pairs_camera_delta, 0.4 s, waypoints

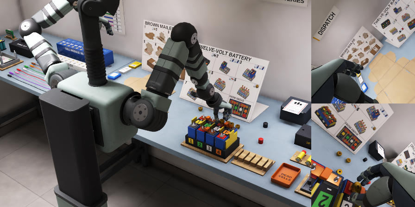R 280 67 1778, 5 86 50, 85 -30 43, 25, tips 13 20 105, 20 59 106, 5 58 105, -8 34 55. L -241 -312 1948, 6 87 50, -63 42 -66, 81, tips 13 10 103, 18 -89 104, 3 -89 105, -11 -90 102. Base. Camera 1087, -6 -87 -50

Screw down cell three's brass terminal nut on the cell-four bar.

R: position x=+2 y=-1 z=+0 rotation rx=-2.3 ry=-38.6 rz=-22.6 grip=-1 thumb thumb_x=-1 thumb_y=+0 thumb_z=+0 index index_x=+0 index_y=+0 index_z=+0 middle middle_x=+0 middle_y=+0 middle_z=-1 ring ring_x=+0 ring_y=+0 ring_z=+0 | L: position x=+1 y=+0 z=+0 | base forward=+0 left=+0 turn_left=+0.0
